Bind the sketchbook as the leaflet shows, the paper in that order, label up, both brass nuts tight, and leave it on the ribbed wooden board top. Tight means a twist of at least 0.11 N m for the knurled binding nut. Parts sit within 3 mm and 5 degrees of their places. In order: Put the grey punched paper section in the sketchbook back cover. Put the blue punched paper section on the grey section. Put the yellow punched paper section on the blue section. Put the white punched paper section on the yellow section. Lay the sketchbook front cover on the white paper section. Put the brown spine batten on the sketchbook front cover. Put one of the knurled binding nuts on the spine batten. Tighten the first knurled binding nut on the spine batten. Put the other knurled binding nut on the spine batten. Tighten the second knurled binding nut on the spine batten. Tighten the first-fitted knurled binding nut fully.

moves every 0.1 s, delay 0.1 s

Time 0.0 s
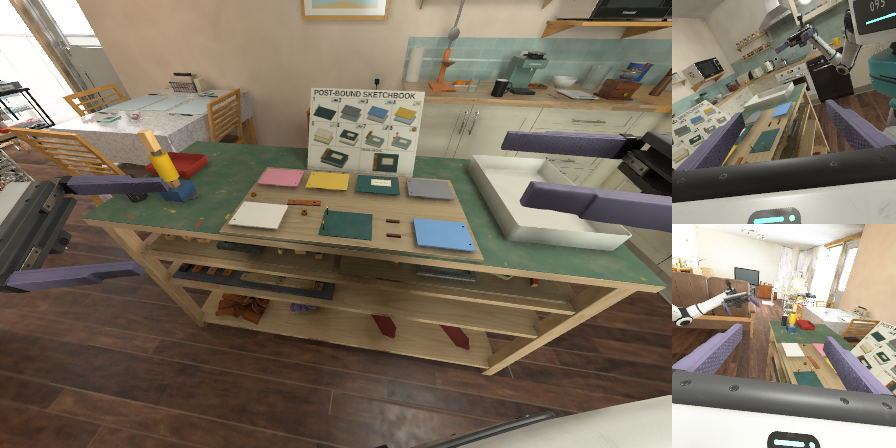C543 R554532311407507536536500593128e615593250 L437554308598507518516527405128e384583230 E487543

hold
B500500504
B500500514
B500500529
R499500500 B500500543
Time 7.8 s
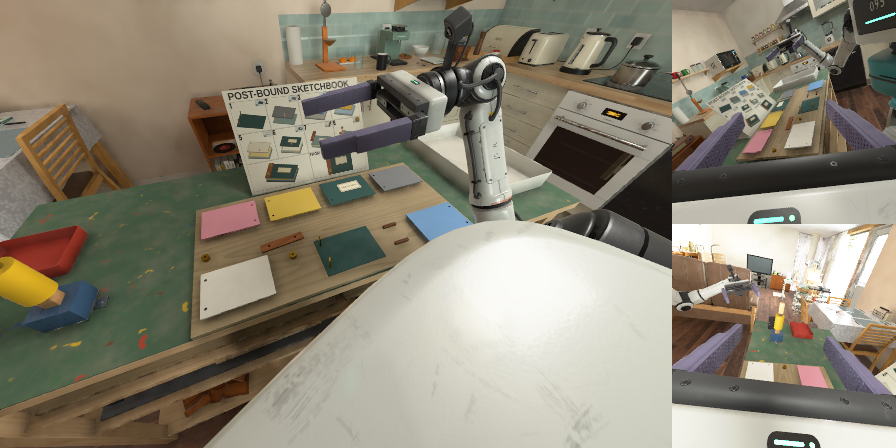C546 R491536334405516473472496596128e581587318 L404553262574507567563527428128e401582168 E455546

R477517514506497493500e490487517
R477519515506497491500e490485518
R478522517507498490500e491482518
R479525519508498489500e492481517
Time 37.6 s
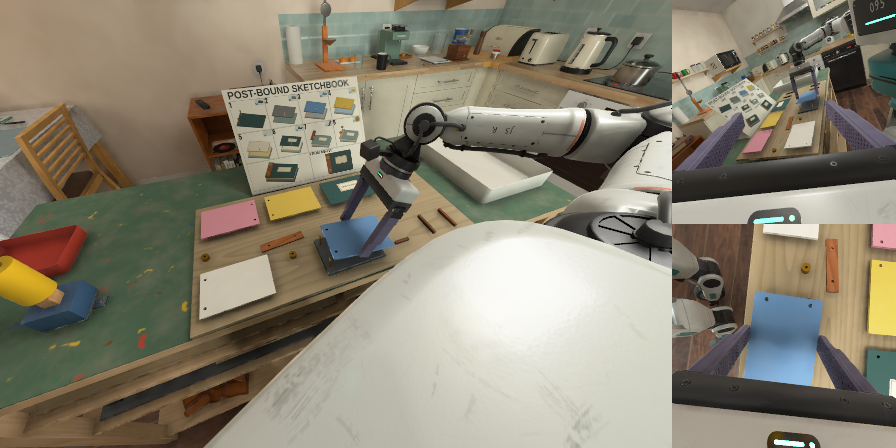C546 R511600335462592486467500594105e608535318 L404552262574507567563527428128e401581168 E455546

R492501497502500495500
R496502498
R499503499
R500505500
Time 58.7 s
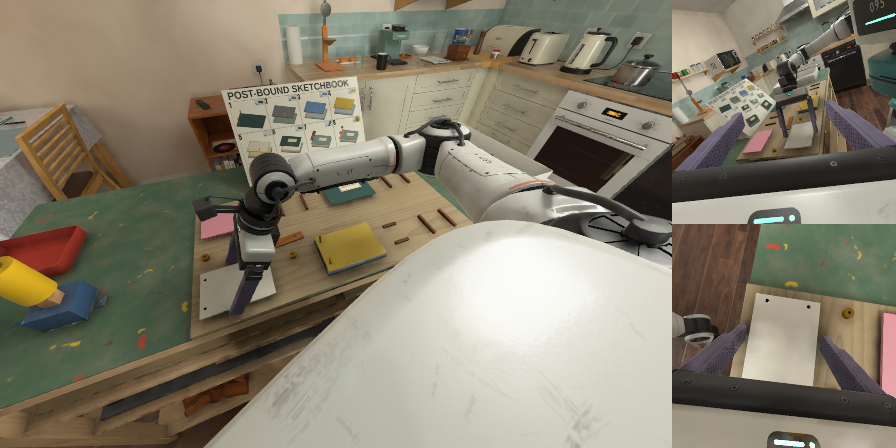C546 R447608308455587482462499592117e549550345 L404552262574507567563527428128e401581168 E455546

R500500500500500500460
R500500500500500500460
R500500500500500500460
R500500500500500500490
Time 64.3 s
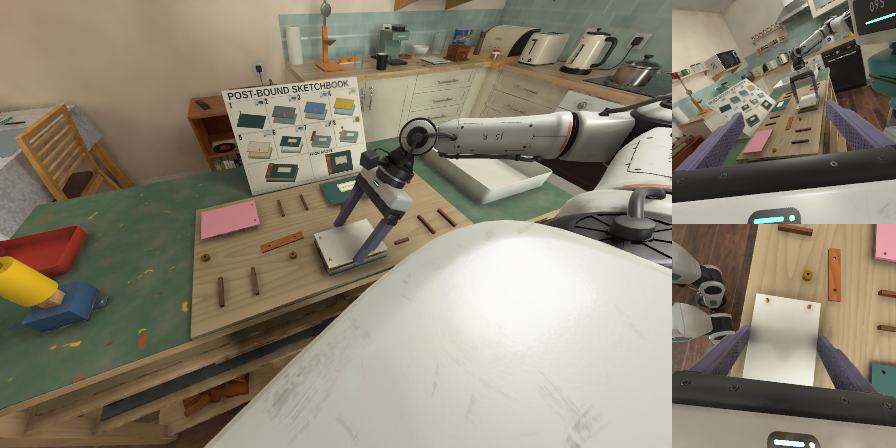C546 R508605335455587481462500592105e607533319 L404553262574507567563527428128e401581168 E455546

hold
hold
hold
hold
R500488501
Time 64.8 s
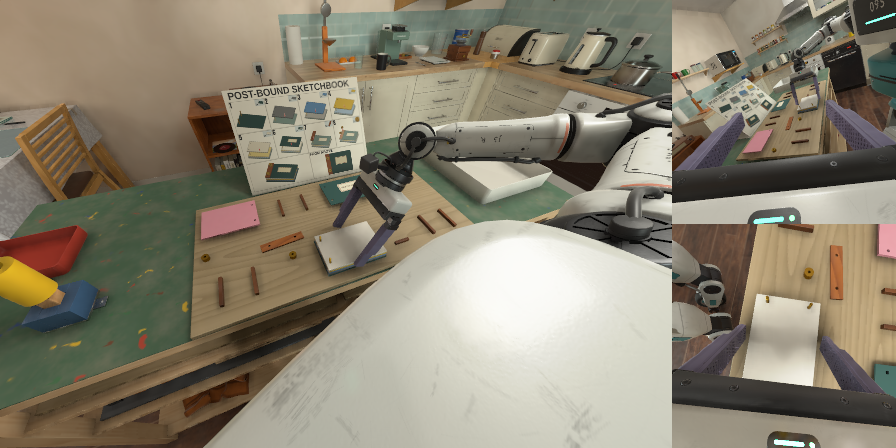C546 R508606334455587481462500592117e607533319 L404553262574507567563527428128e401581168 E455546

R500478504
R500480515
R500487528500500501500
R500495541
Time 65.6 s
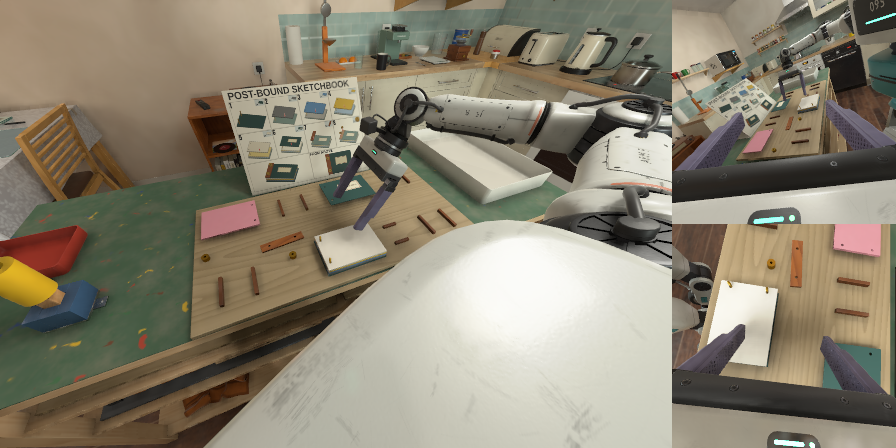C546 R508598358454586480462500592120e600537326 L404552262574507567563527428128e401581168 E455546

R500504552e472507521
R500504551501501500500e470504519
R501502548501501501500
R501503537
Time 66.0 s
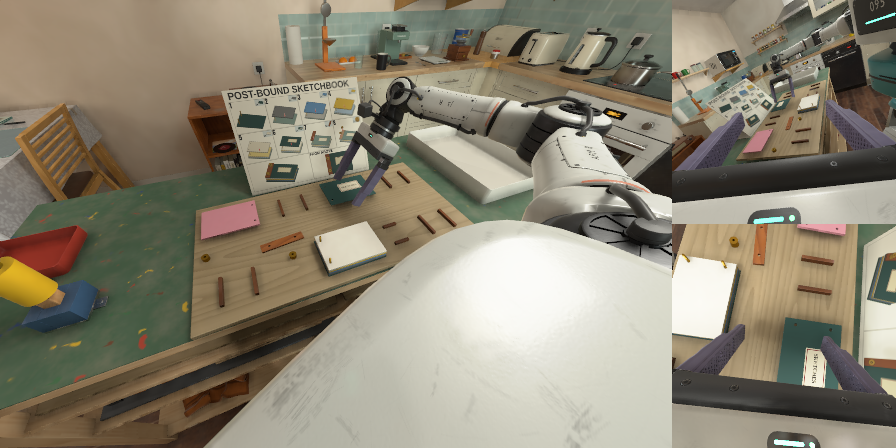C546 R508600380453586480462501592120e587540335 L404553262574507567563527428128e401581168 E455546

R500502525
R500501513
hold
R500500501
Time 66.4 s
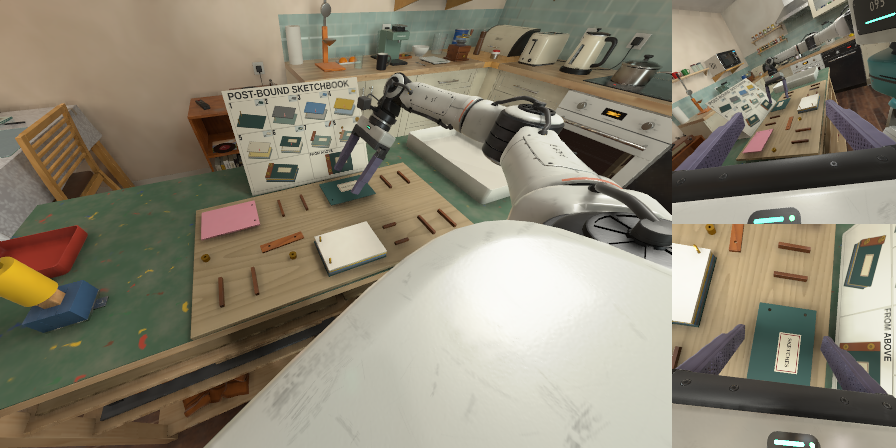C546 R508600392452585480462501592120e577542340 L404553262574507567563527428128e401581168 E455546

hold
R500501500
R500506500
R500511501
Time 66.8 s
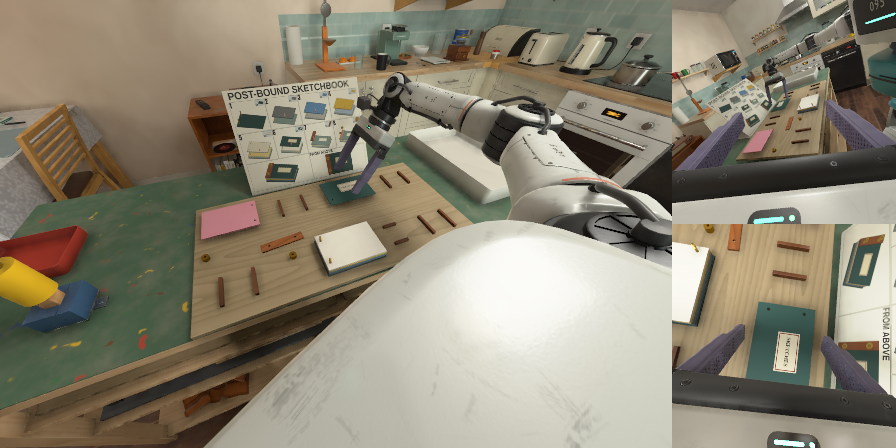C546 R508601392452586480462500593120e577542340 L404553262574507567563527428128e401581168 E455546

R500513501
R500513500
R500513500
R500511500
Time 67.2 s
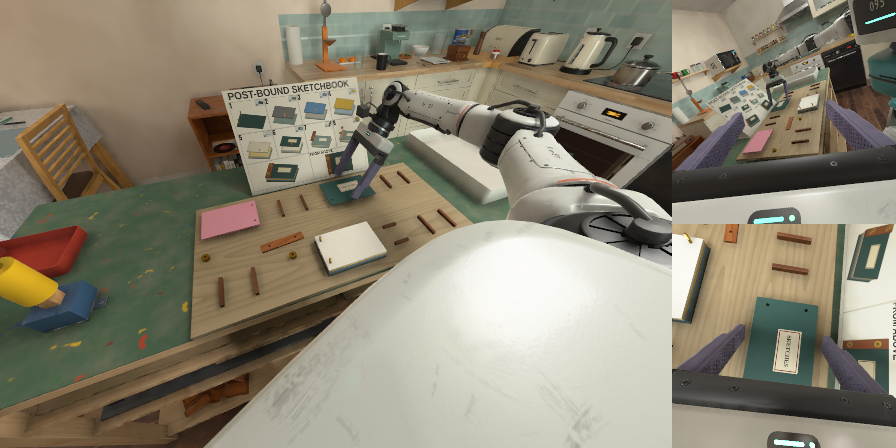C546 R508606392452586480462500593120e577544340 L404553262574507567563527428128e401581168 E455546

R500506500
R500502500
hold
R500500500501500500460
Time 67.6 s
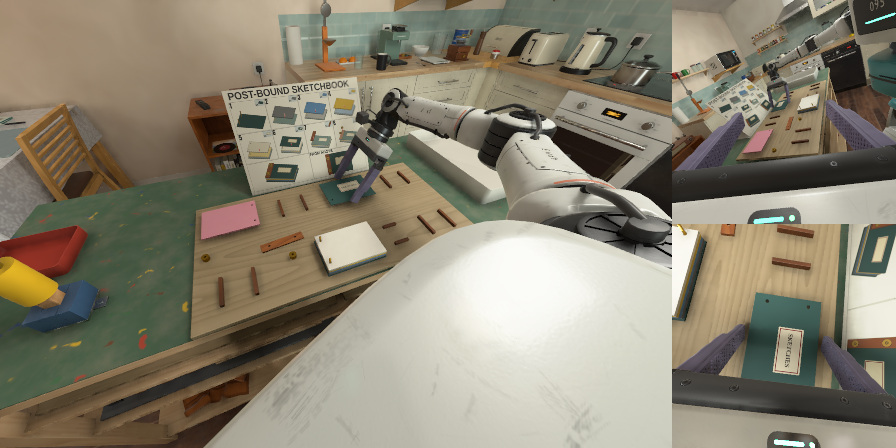C546 R508609392452586480462500593120e576544340 L404553262574507567563527428128e401581168 E455546

R500500500500500500460
R500500500500500500460
hold
hold
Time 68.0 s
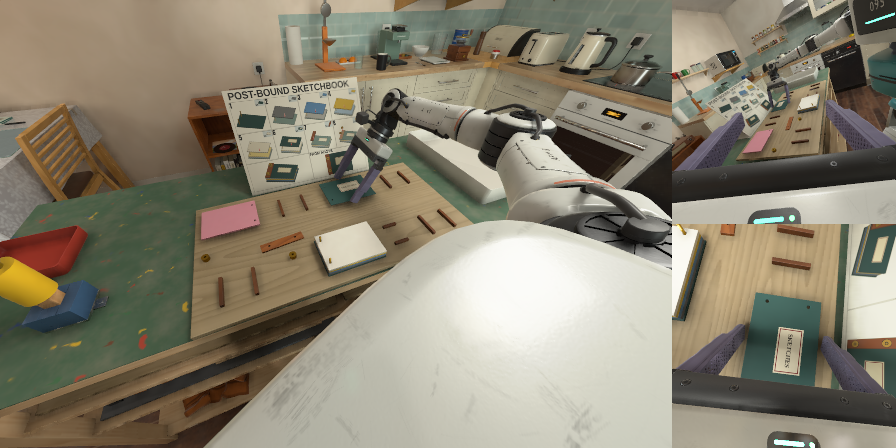C546 R508609392452586481462500592111e577544340 L404553262574507567563527428128e401581168 E455546

R500499500500500500490
R500499500500500500490
R500500500500500500490
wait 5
R500488500
R500476498
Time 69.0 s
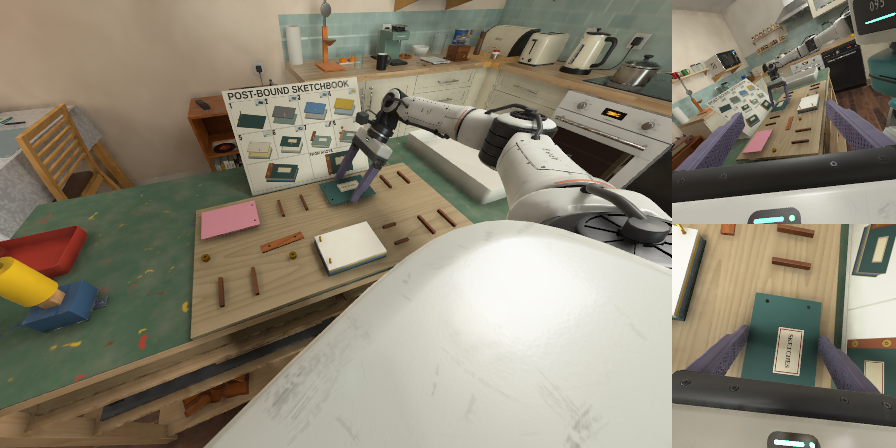C546 R508609392452586481462500593109e577544340 L404553262574507567563527428128e401581168 E455546

R501474488
R502478476
R504487462
R505496452499500500500
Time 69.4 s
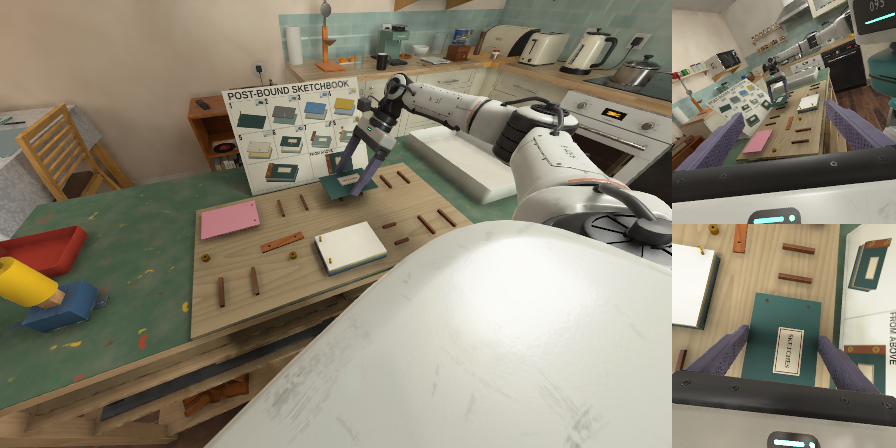C546 R509599387453586481462499593109e583541338 L404553262574507567563527428128e401581168 E455546

R505501448
R504502448
R504502447
R505502448
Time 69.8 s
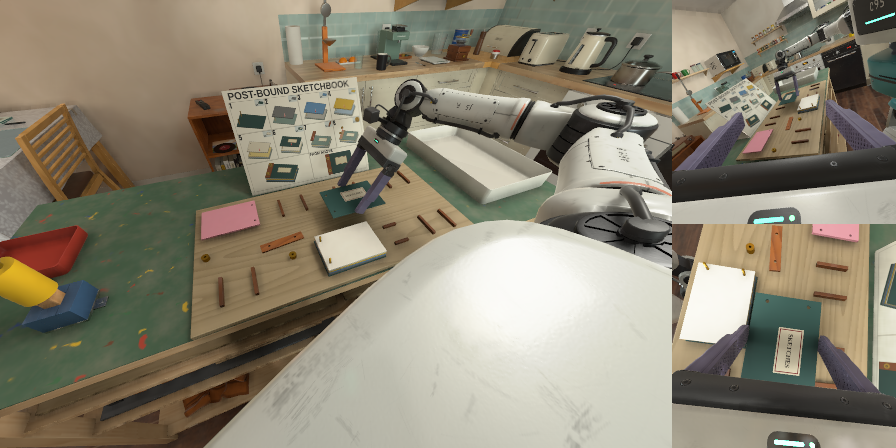C546 R510598365453586482463499593109e598537328 L404553262574507567563527428128e401581168 E455546

R505502450
R504502454e519494479
R503501463
R502500475
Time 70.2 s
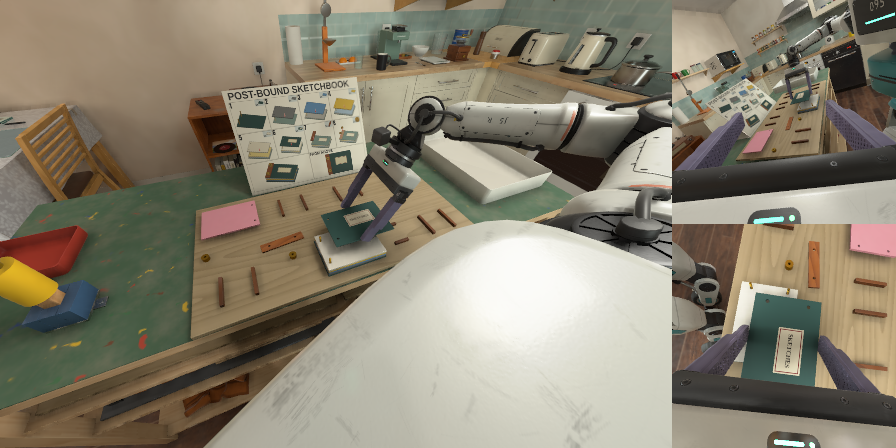C546 R513599344453586482463499593109e608533317 L404553262574507567563527428128e401581168 E455546

R502501488499500500500
R501501497
hold
R500500500
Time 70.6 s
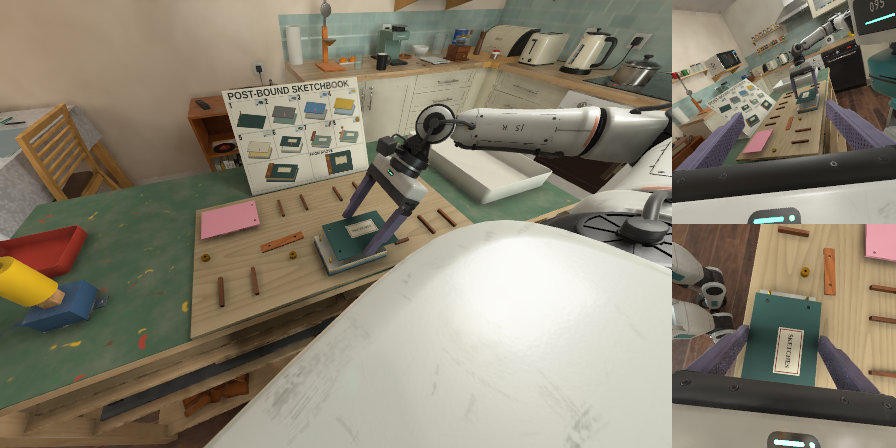C546 R513599337453586481463500593109e611532314 L404552262574507567563527428128e401581168 E455546

hold
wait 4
R494500498
R488501495
R487501495500499501500
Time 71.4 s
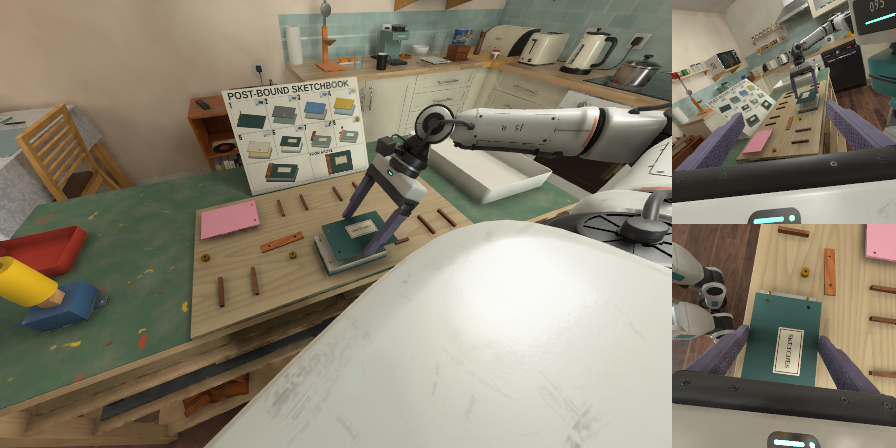C546 R512599336453586481463500593109e610532315 L404552262574507567563527428128e401581168 E455546

R490501496
R494502498
R498503499
R500505500
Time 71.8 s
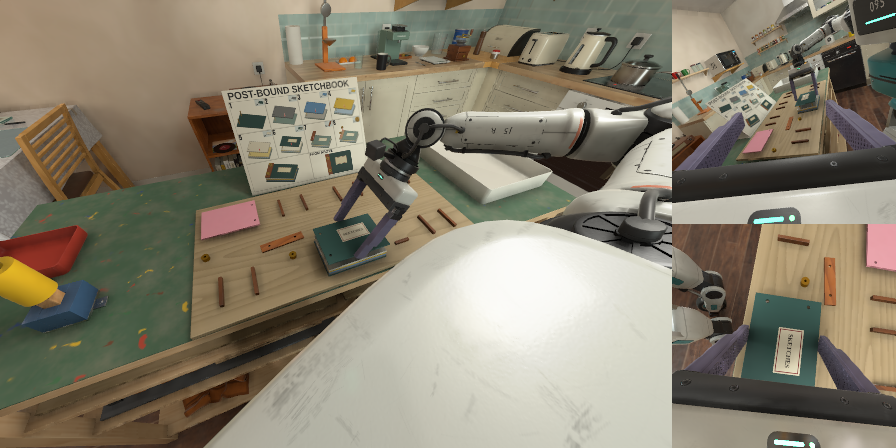C546 R508600335452586480462500592109e608533317 L404552262574507567563527428128e401581168 E455546

R500506500
R500505500
R500504500
R500504500
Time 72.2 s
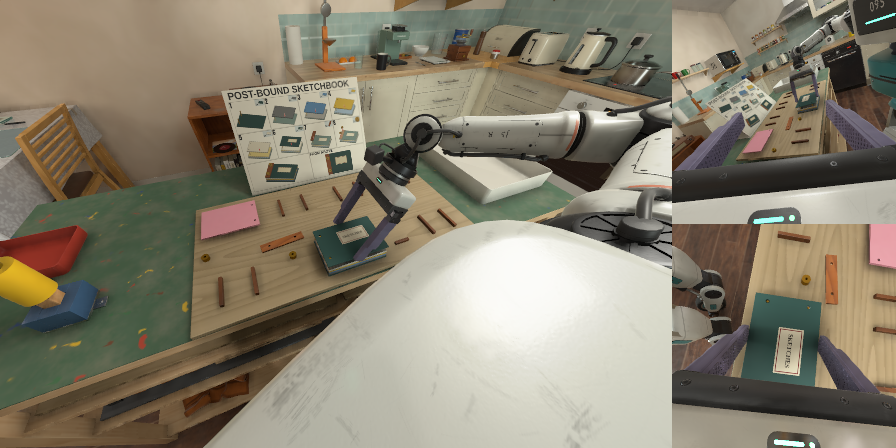C546 R508602335452586480462500592109e608533318 L404552262574507567563527428128e401581168 E455546

R500504500
R500504500
R500503500
hold
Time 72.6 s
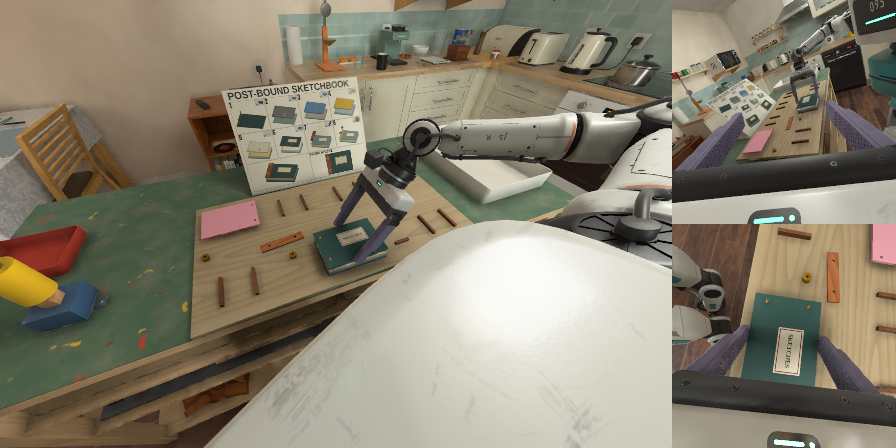C546 R508604335452586480462500592109e608533318 L404552262574507567563527428128e401581168 E455546

hold
hold
R500502500
R500503500500500500512
R501503500
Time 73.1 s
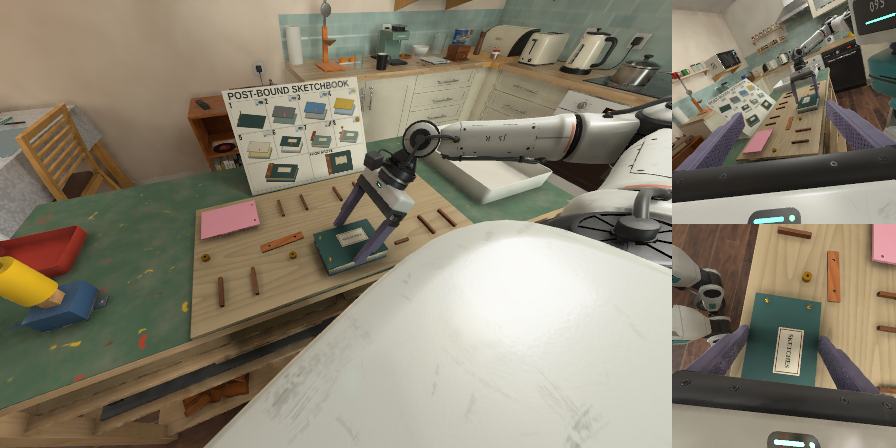C546 R508605335452586480462500592109e608533318 L404552262574507567563527428128e401581168 E455546

R501501500
hold
hold
hold
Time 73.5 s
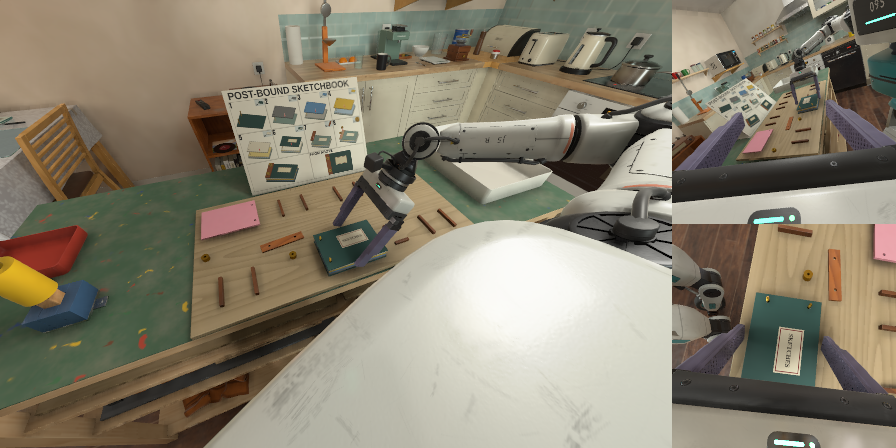C546 R508606335452586480462500592121e608533318 L404553262574507567563527428128e401581168 E455546

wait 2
R499490500
R497480501500500499486
R487482502501500497500
R476489504502499495464
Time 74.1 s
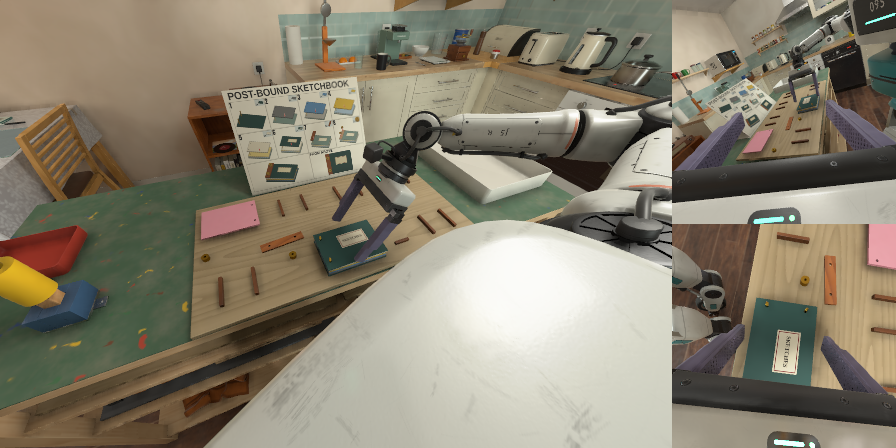C546 R507600335453586481462500593121e608533318 L404552262574507567563527428128e401581168 E455546

R465498506503498493500
R457504507503497492460
R454507508504497491465e442514539
R455506508505497491464
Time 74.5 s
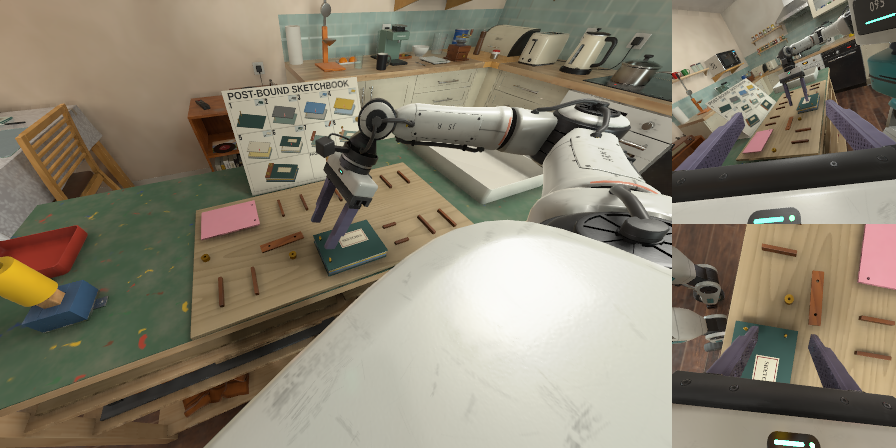C546 R491600337464591483459501591069e592539332 L404552262574507567563527428128e401581168 E455546

R457505507505498492500
R461506506504498493492
R469504506504498494500
R479503504503499496500
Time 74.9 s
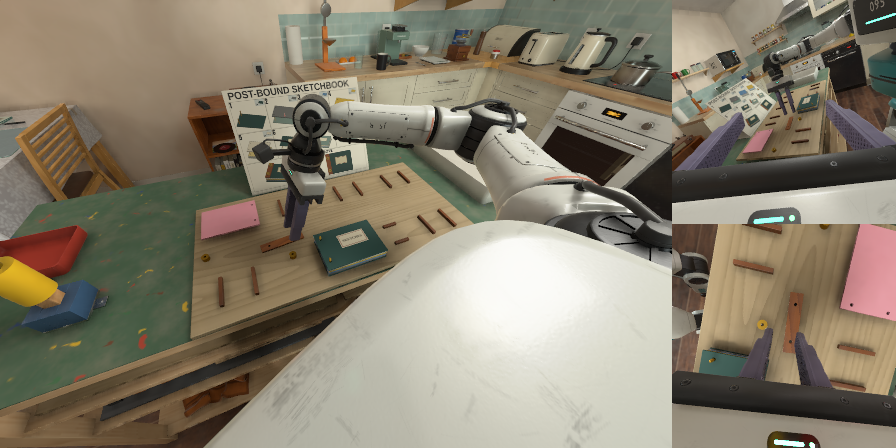C546 R473602340476596487455501589035e566543343 L404552262574507567563527428128e401581168 E455546

R490501502
hold
R500500500
hold
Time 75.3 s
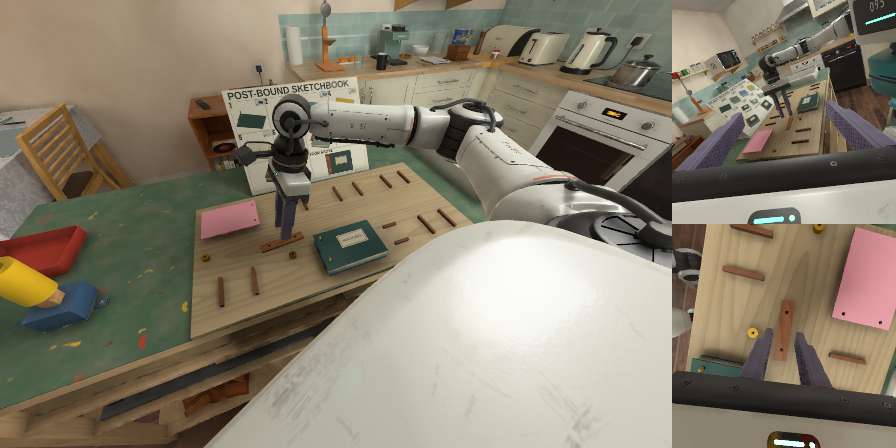C546 R469603341478597489455500589035e558543345 L404552262574507567563527428128e401581168 E455546

R500501500
R500506500
R500511500
R500513500
R500513500
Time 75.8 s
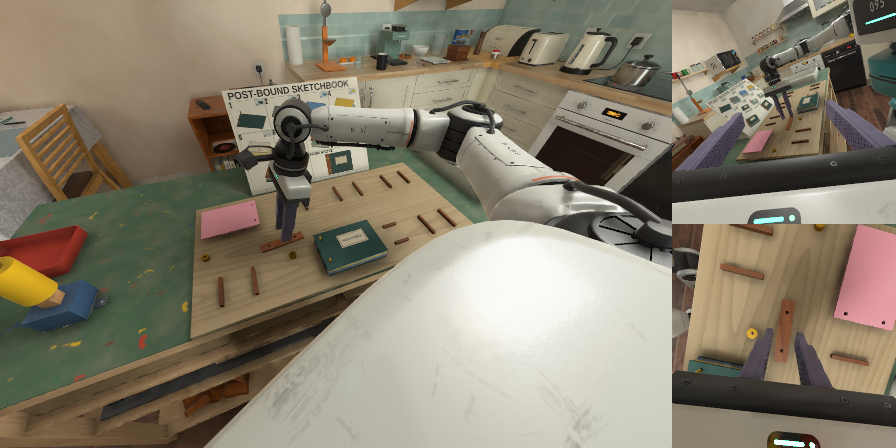C546 R469605341478597489455500589035e558544345 L404552262574507567563527428128e401581168 E455546

R500513501
R499511501
R500507500
hold
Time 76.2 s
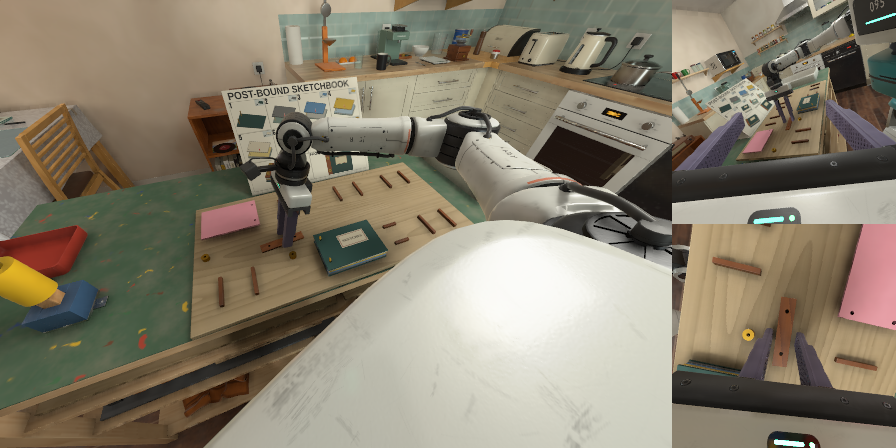C546 R468611341478597489455500589035e558546345 L404552262574507567563527428128e401581168 E455546

hold
R500500500500500500465
hold
hold
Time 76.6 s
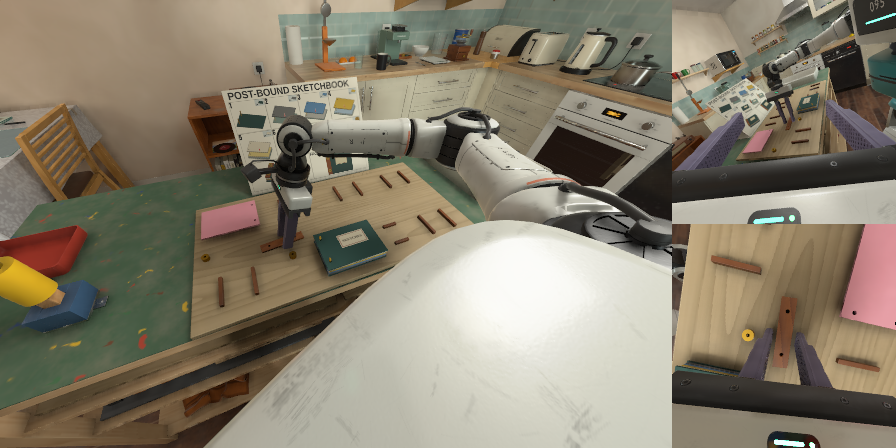C546 R469611341478597489455500589035e558546345 L404552262574507567563527428128e401581168 E455546

hold
hold
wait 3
R500489500
R500477500
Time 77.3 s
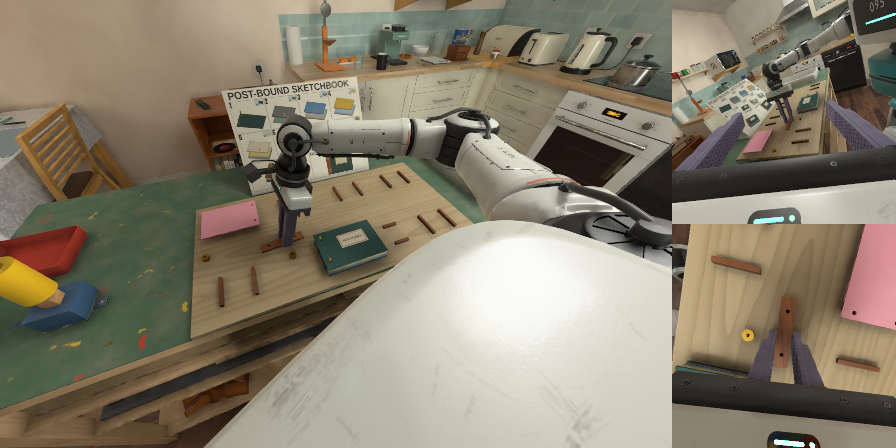C546 R469611341478597489455500589023e558546345 L404552262574507567563527428128e401581168 E455546

R502469499500503500500
R504469498500508500500
R508481495500516499500
R513494493500524499500
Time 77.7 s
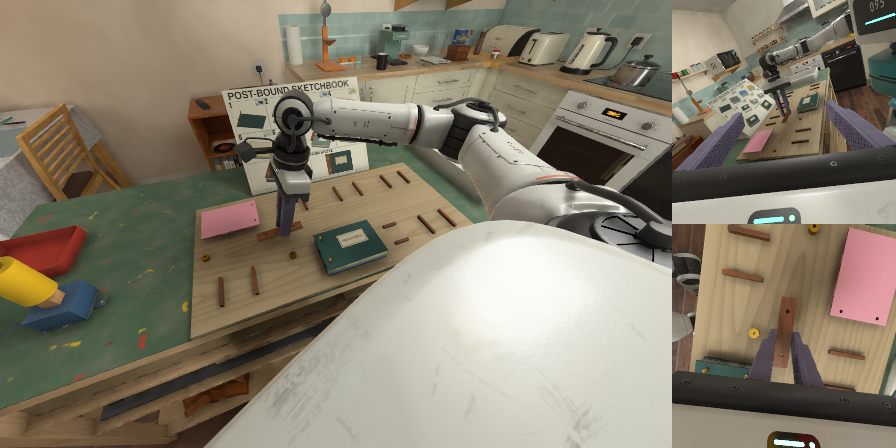C546 R469599341477597491460500592023e559542345 L404552262574507567563527428128e401581168 E455546

R516500492500530500500e521496496
R518501491499533500500e520495496 Le500500500
R519502491499534500500
R519502491499534500500
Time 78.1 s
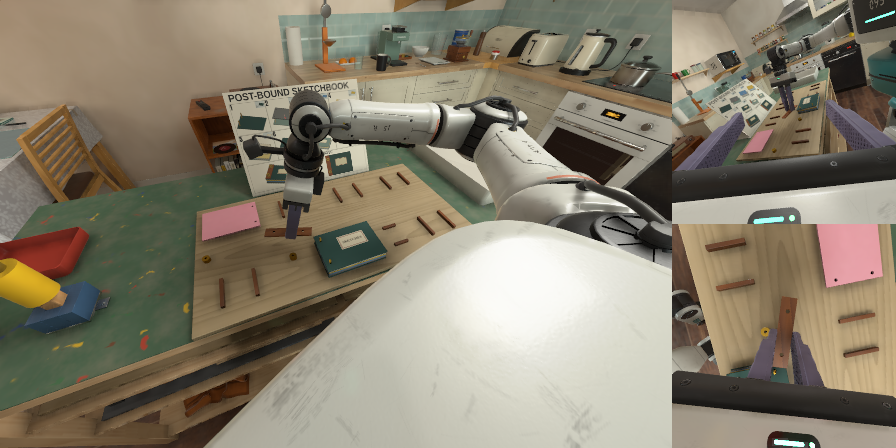C546 R476599338476597501502500600023e567541344 L404553262574507567563527428128e401582168 E455546

R519500491500534500500
R520501490500534499500
R520502490500534499500
R519502491500534500500
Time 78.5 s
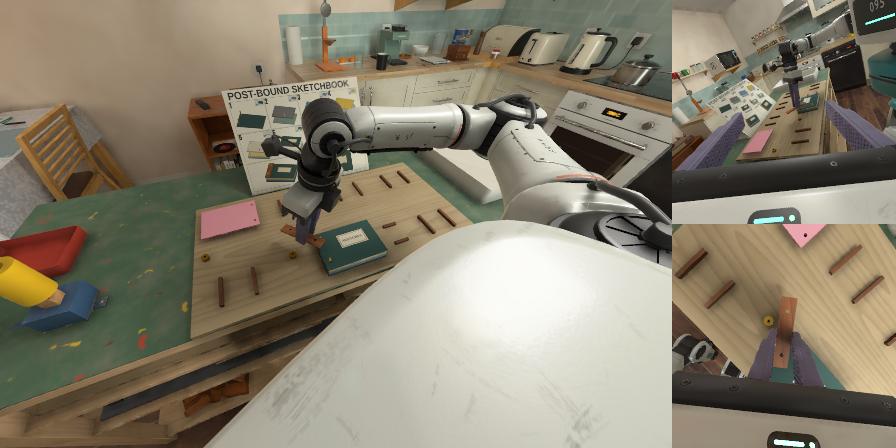C546 R485599333479597513551500586023e571540342 L404552262574507567563527428128e401581168 E455546

R519501491499533500500
R518501491499530499500
R514501493500523499500e496496502
R509501495500516500500e498497501
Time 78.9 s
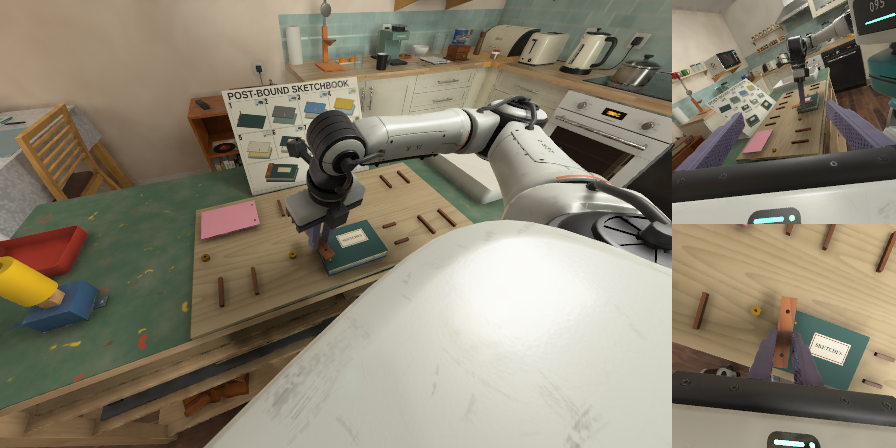C546 R493599329487597521586500551023e571541342 L404552262574507567563527428128e401581168 E455546

R505500497500508500500
hold
hold
hold
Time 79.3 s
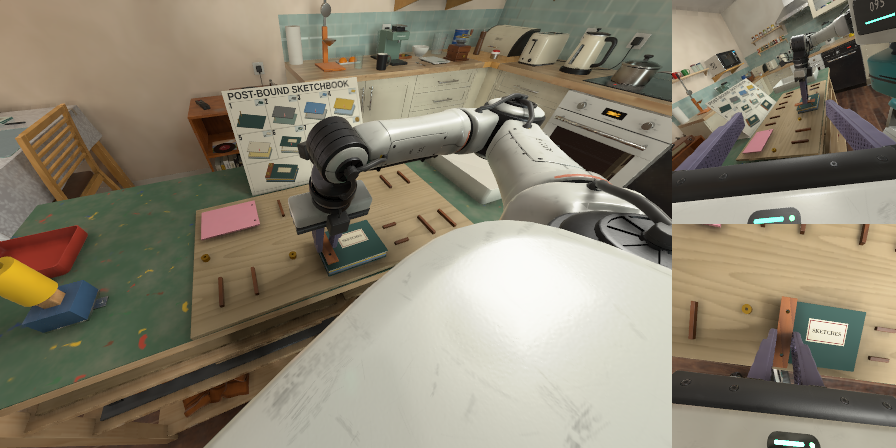C546 R496599328491597523592500538023e571540343 L404553262574507567563527428128e401581168 E455546

R500503500499501500500
R500505500
R500505500
R500505500
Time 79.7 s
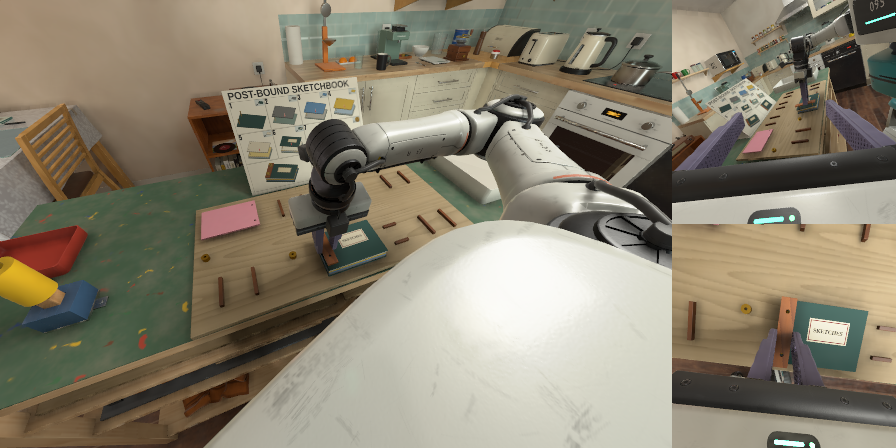C546 R496601328491597522593500537023e571541342 L404553262574507567563527428128e401581168 E455546

R500505500
R500505500
R500504500
hold
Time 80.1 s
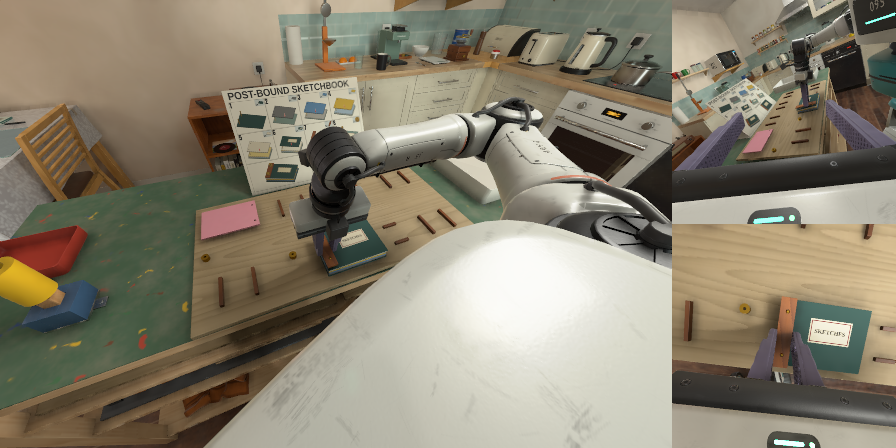C546 R496603328491597522593500537023e571541342 L404553262574507567563527428128e401581168 E455546

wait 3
R500501500
R500502500
R500503500
R500503500
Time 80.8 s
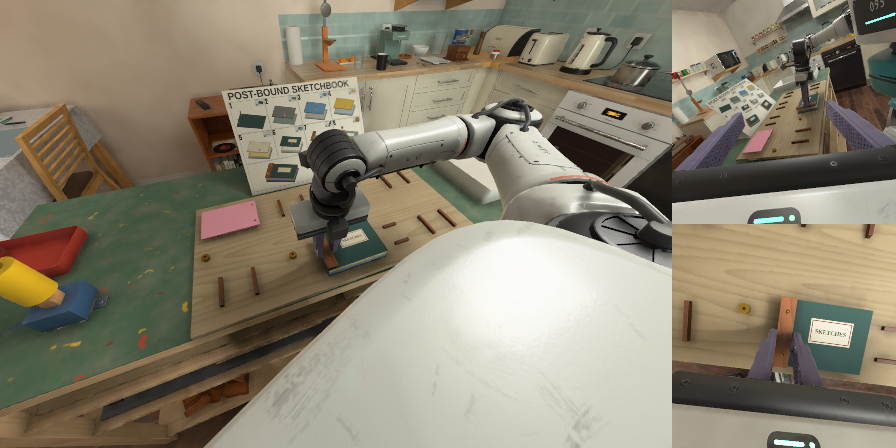C546 R496604328491597522593500537023e571542342 L404553262574507567563527428128e401581168 E455546

R500503500500500500512
hold
hold
hold
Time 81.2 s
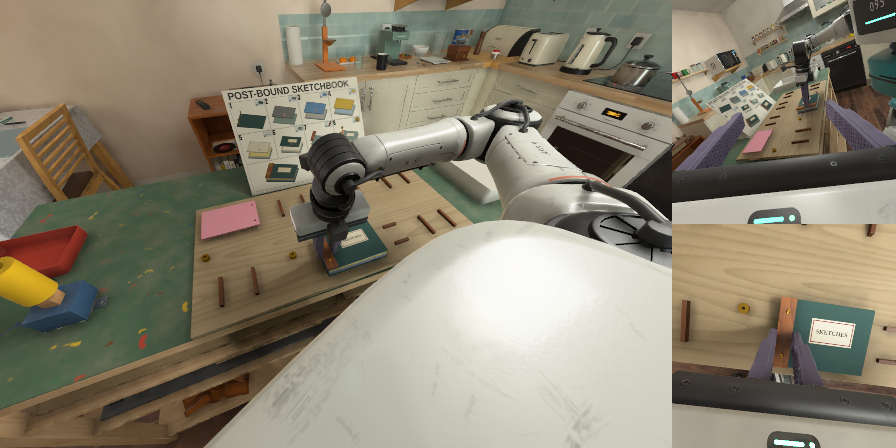C546 R496605328491597522593500537029e571542342 L404553262574507567563527428128e401581168 E455546

hold
hold
R499490500
R496481499500497500500
R487484499499489499500
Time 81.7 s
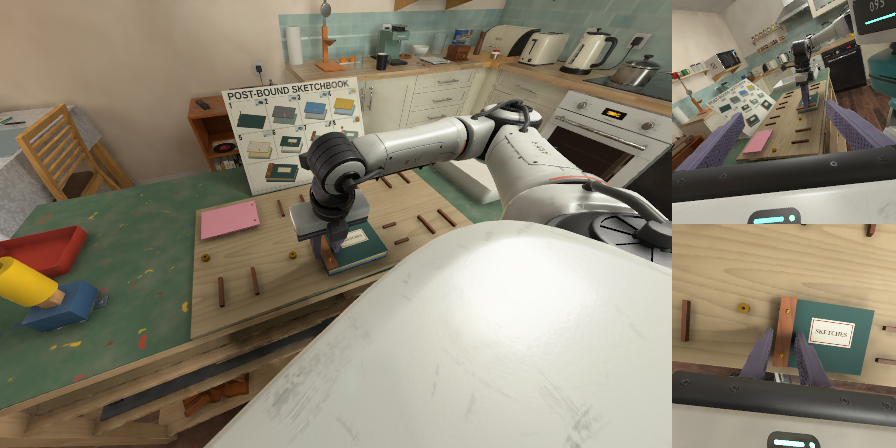C546 R496603328491597522593500537035e571542342 L404553262574507567563527428128e401581168 E455546

R477493499498482499500
R465499499497473498500
R457502499497466498500
R454503499497462497500e463499505
